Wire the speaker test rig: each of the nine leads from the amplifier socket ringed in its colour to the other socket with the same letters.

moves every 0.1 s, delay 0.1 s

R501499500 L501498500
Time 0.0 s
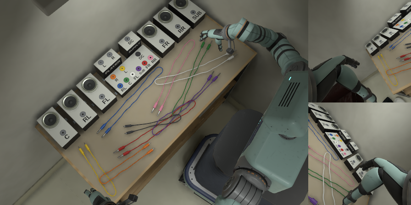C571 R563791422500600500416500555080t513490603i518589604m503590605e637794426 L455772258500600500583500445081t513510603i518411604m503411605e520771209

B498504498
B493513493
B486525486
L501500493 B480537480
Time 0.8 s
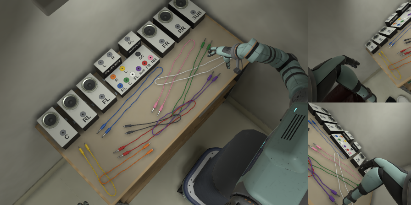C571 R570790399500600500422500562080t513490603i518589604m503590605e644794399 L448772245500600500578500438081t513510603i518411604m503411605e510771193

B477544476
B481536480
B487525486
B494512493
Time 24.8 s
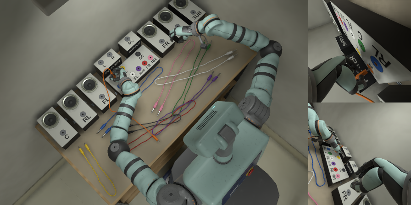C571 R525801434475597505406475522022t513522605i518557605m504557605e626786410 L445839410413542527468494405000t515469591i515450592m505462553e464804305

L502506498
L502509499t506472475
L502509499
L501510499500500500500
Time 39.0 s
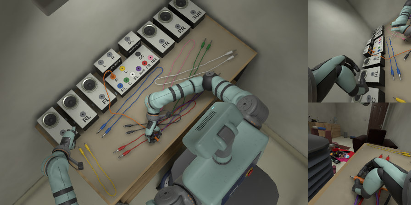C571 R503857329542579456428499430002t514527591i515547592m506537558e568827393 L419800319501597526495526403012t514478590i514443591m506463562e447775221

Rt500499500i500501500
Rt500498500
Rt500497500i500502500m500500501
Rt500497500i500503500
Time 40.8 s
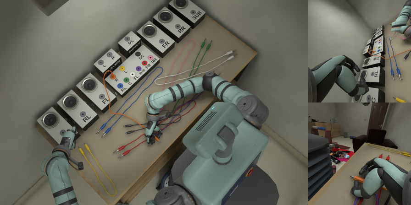C571 R503857329542579456428499430011t514523591i514556592m505537562e567827392 L419800319501597526495526403012t514478590i514443591m506463562e447775221

Rt500505500i500494500m500500501
hold
Ri501494500
Rt500499499i501494499
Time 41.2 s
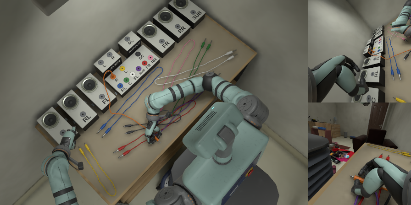C571 R503857329542580456428499430005t514526591i515551592m505537562e567827392 L419800319501597526495526403012t514478590i514443591m506463562e447775221

Rt500497499i501494499
Ri501494499
Rt500498500i500495500
Rt501505499i501496498
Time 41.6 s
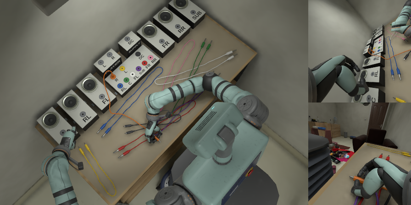C571 R503857329542580456428499430004t514524590i516545592m505537562e567827392 L419800319501597526495526403012t514478590i514443591m506463562e447775221

Rt501514494i502489492m500500498
Rt503522488i504483485m500500497
Rt503524486i505481483
Ri505480483m500500497
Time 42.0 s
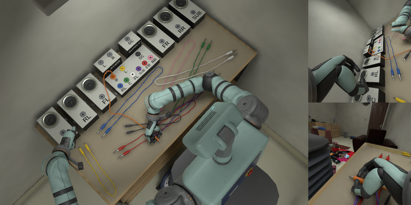C571 R503857329542579456428499430003t515525591i516545592m505537560e567827392 L419800319501597526495526403012t514478590i514443591m506463562e447775221

hold
Rt503525484i505479483m500500497
hold
hold
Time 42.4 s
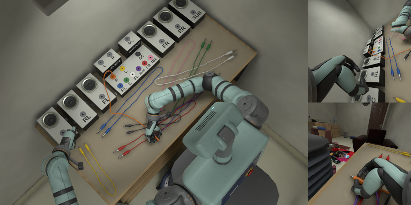C571 R503857329542579456428499430002t515526592i516545592m505537557e568827392 L419800319501597526495526403012t514478590i514443591m506463562e447775221

Ri505479482m500500498
hold
R502498500
R502496500m500501498
R501491500t502524484i505480483
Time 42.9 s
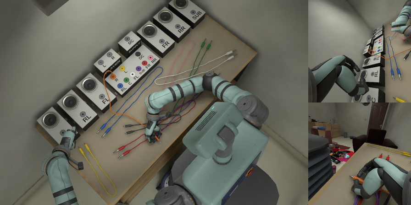C571 R503857329542579456428499430002t515526592i516544592m505537555e568827393 L419800319501597526495526403012t514478590i514443591m506463562e447775221

R501485500t502520488i504483487m500501498
R500479503501500502500t501516492i503486491m500501498
R498474508503500504500t501514493i503488492
R495471514507500507500e497484510
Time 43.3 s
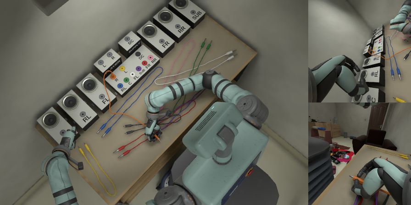C571 R502851330541580457428499430003t515526592i516545593m505538552e567824395 L418800319501597526495526403012t514478590i514443591m506463562e447775221

R493471520510501509500i503487491m500500501
R491471525511501511500
R490470527512501512500
R489471528513501512500
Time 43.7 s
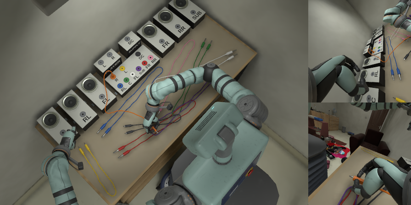C571 R498840339529590468428499431003t515526592i516545593m505538552e566816400 L419800319501597526495526403012t514478590i514443591m506463562e447775221

R489473528514501512500
R490477528514501513500
R490482528513501513500
R490487528514501512500
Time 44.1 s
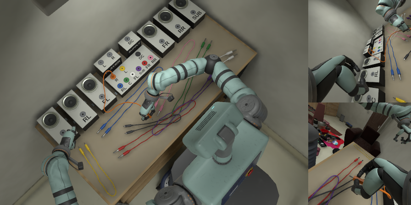C571 R492829352511599487427499432003t515526592i516545593m505538552e567806405 L418800319501597526495526403012t514478590i514443591m506463562e447775221

R489491527514502512500
R489492527514502512500
R490493527514501512500t501517491i503485489e505504501
R490493528514501512500t501516492i503486490
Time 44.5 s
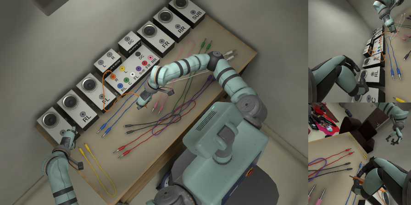C571 R486824365492599508425499433003t515526592i516545593m505538552e569803408 L418800319501597526495526403012t514478590i514443591m506463562e447775221

R490493528514501512500t501517491i503485489
R489492528514501512500t502519489i504483487
R489493527514501512500t502521488i504482485
R490494528514501512500t503523486i505480483
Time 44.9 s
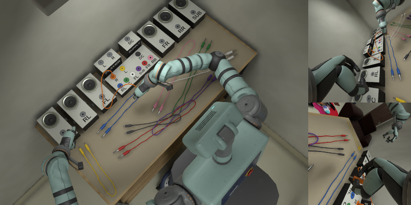C571 R481822378475593528425500434003t515526592i516545593m505538553e571805408 L419800319501597526495526403012t514478590i514443591m506463562e447775221

R489494528514501512500t503524484i506479481
R488495528513501511500t503525483i506478480
R486496528511501509500
R483498528508501507500
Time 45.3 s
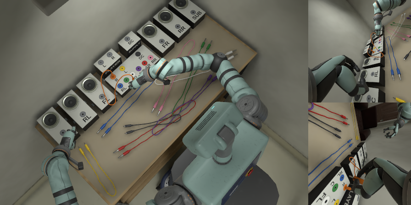C571 R474819391461579546424500435003t515526592i516545593m505538553e574807408 L419800319501597526495526403012t514478590i514443591m506463562e447775221

R481499529506501505500
R479500529505500504500
R479500528504500504500
R479499529504501504500
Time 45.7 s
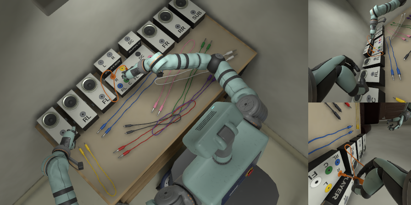C571 R465819404455571554424501436003t515526592i516545593m505538553e570808406 L419800319501597526495526403012t514478590i514443591m506463562e447775221

R479499529504501504500
R479499529504500504500
R480500529504500504500
R480500529504501504500
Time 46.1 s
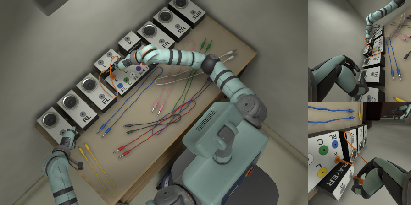C571 R455819418452565558423500436003t515526592i516545593m505538553e564806404 L419800319501597526495526403012t514478590i514443591m506463562e447775221

R480500528504501504500
R482502524503500503500
R485504519502500502500
R491506513502501502500
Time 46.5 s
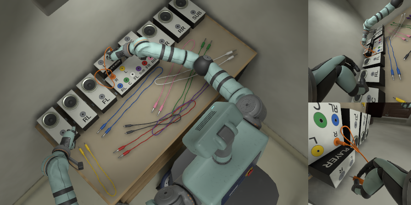C571 R446821430449559562423501436003t515526592i516545593m505538553e555802401 L418800319501597526495526403012t514478590i514443591m506463562e447775221

R496508506
R499507501500500501500t503524484i506479482
R501504500t502520488i504482486m500500499
Rt501516491i503486490
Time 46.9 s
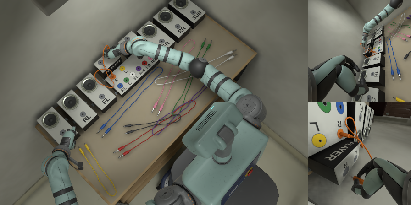C571 R442824434448557563423500437003t515526592i516545593m505538553e551802398 L418800319501597526495526403012t514478590i514443591m506463562e447775221

Rt501514492i503487491
hold
Rm500500501
hold
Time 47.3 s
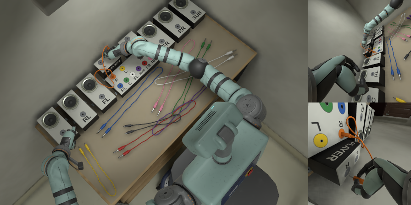C571 R442825434448557563423500437003t515526592i516545593m505538552e551802398 L418800319501597526495526403012t514478590i514443591m506463562e447775221

hold
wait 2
R503498498
hold
hold
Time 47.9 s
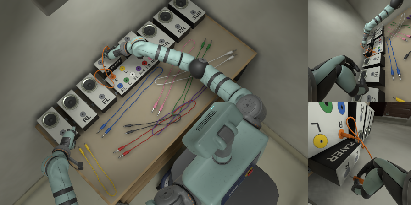C571 R443825434448557563423500437003t515526592i516545593m505538553e551802398 L418800319501597526495526403012t514478590i514443591m506463562e447775221

hold
R502498498
R503499497
R503500496
R503501495
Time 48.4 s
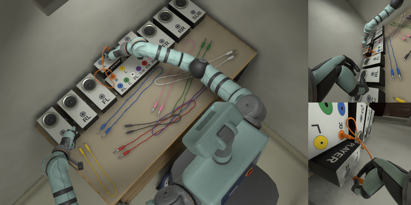C571 R443825433448557563423500437003t515526592i516545593m505538553e552802398 L418800319501597526495526403012t514478590i514443591m506463562e447775221

R503503496
R502503497
R502503498
R502502499
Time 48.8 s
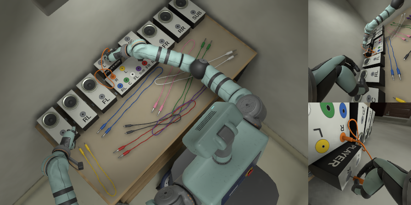C571 R443827432448557563423500437003t515526592i516545593m505538553e552804398 L418800319501597526495526403012t514478590i514443591m506463562e447775221

hold
hold
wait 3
R502500500
R502502501
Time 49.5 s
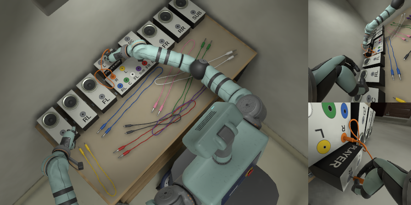C571 R443828432448557563423500437003t515526592i515545593m505538553e552804398 L418800319501597526495526403012t514478590i514443591m506463562e447775221

R502504501t501515493i503486490
R502505501t502517491i504484488
Rt503519490i504482486
Rt504521488i505480484
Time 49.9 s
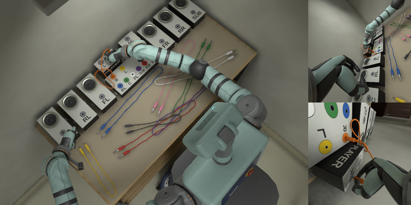C571 R443829432448557563423500437003t514526592i516545593m505538553e552805397 L419800319501597526495526403012t514478590i514443591m506463562e447775221

Rt504523486i505479482
Rt504525484i506477479
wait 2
R502499500t502514493i503487491
R502499499t500500499i500499500
Rt500499500i500501500
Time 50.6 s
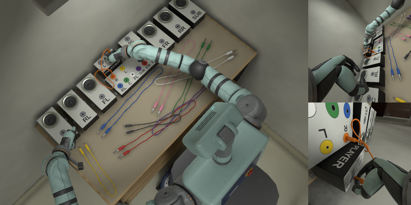C571 R443830432448558563423500437003t514526592i515545593m505538553e552805397 L419800319501597526495526403012t514478590i514443591m506463562e447775221

R502498500t500498500i500502500
R502495501t500497500i500503500
R502491501t500496500i500503500
R502487501t500495500i499510499m500499503
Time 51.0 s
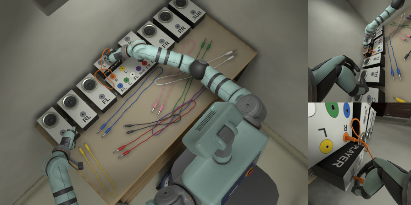C571 R443829433448558563423500437006t514524591i515548594m505538553e552805397 L418800319501597526495526403012t514478590i514443591m506463562e447775221

R503485501t500498499i499508498m500500505
R503487501t500501499i499505498m500500505
R502490501t501503499m500500505
R502494501m500499504
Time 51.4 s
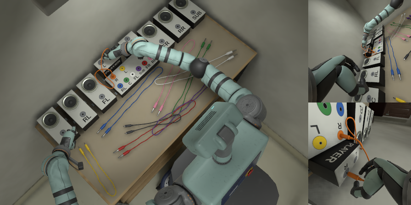C571 R443824433448557563423500437012t514522591i514555592m505538557e552802398 L419800319501597526495526403012t514478590i514443591m506463562e447775221

Rm500499504
Rt500501500m500499503
hold
Rt500502500i500497500
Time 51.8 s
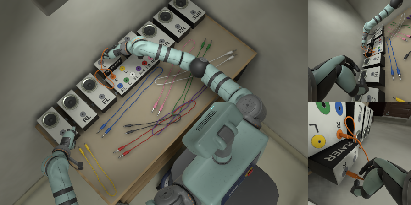C571 R443823434448557563423500437009t515524590i514555592m505537562e552802399 L418800319501597526495526403012t514478590i514443591m506463562e447775221

Rt500504500i501495500
hold
Rt500503500i501495500
Rt500502500i500495500
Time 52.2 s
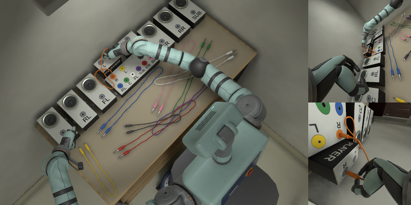C571 R443823434448557563423500437004t515527590i515551592m505536562e552802399 L418800319501597526495526403012t514478590i514443591m506463562e447775221

Ri500495500
Rt500502500i500497500
Rt500503500i500501500
Rt500500499i500498499
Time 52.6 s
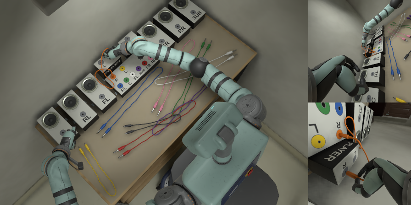C571 R443823434448557563423500437000t515529591i515547592m505536562e552802399 L418800319501597526495526403012t514478590i514443591m506463562e447775221

Rt500504498i501494497m500500499
Rt501507496i502490495m500500497
Rt501511494i502488493
Rm500500497
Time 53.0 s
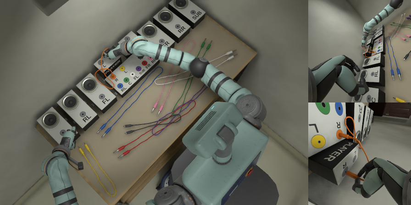C571 R443823434448557563423500437000t515529591i515547592m505536560e552802399 L418800319501597526495526403012t514478590i514443591m506463562e447775221

Ri502488493m500500497
hold
Rm500500497
hold
